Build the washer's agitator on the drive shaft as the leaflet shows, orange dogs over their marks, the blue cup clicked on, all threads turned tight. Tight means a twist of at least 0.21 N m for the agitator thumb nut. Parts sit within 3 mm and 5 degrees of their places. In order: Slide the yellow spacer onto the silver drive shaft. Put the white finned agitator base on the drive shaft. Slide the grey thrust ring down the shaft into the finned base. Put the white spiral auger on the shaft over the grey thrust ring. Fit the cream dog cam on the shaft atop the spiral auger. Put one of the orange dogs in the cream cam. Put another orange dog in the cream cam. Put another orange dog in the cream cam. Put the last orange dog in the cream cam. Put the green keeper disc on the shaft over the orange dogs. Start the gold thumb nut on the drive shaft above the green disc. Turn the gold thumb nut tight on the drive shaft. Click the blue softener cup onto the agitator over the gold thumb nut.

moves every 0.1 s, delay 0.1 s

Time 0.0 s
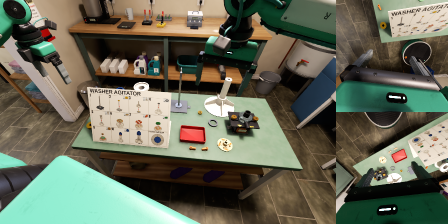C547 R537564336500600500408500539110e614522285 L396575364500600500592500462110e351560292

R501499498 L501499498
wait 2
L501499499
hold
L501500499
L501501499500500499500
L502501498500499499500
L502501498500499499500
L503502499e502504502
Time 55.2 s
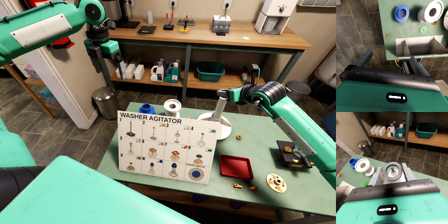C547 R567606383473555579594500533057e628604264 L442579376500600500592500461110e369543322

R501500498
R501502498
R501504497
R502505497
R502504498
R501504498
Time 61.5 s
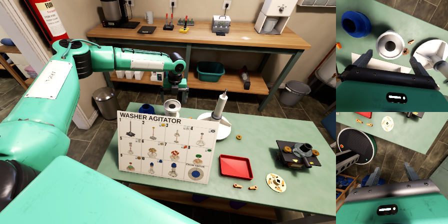C547 R638591267500600500594500534070e654558178 L507630394500600500600500499110e425553356

hold
R498499500
R497500500 L498500500
L497500501
hold
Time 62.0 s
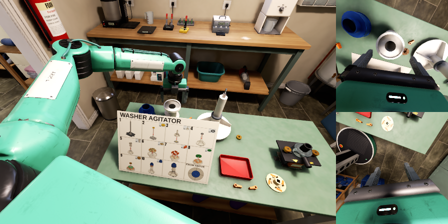C547 R638592267500600500594500534070e654558178 L507631395500600500600500499110e425553356

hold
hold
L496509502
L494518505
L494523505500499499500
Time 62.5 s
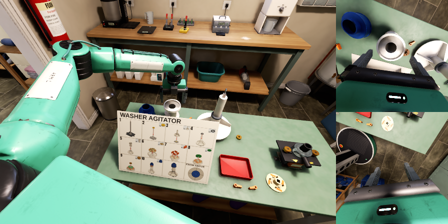C547 R638592267500600500594500534070e654558178 L505636396500600500600500500110e425555356

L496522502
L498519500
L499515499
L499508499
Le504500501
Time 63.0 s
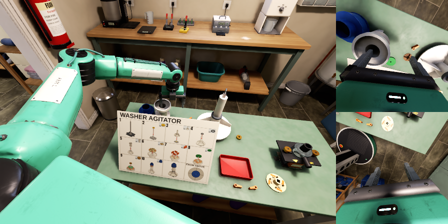C547 R638592267500600500594500534070e654558178 L505644397500600500600500500110e425560356

hold
hold
L499486500
L496473500
L482468502
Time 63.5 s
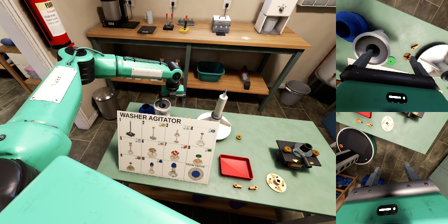C547 R638592267500600500594500534070e654558178 L504638397500600500600500500110e424557356

L467474502e474487494
L465482503e474488493
L472490502e480495494
R499499500 L485495501
hold
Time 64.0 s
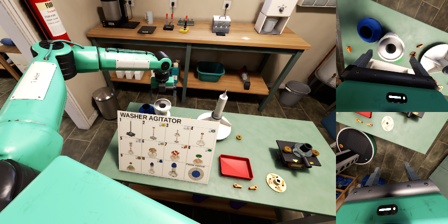C547 R638592267500600500594500534070e654558178 L491630398501600500600499500110e412553353

L499500499
hold
hold
L499499499
L499505499
L500515499
